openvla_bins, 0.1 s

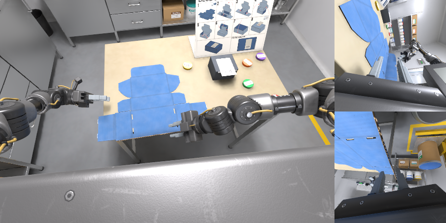R 23 77 669, -70 23 68, 15 97 -18, 30. L -284 -60 757, 100 4 7, 8 -2 -100, 40. Base. Head -6 63. Camera 1579, 0 -45 -89

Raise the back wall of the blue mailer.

128 128 128 128 128 128 70 128 128 128 128 128 128 93 128 128 128 128 128
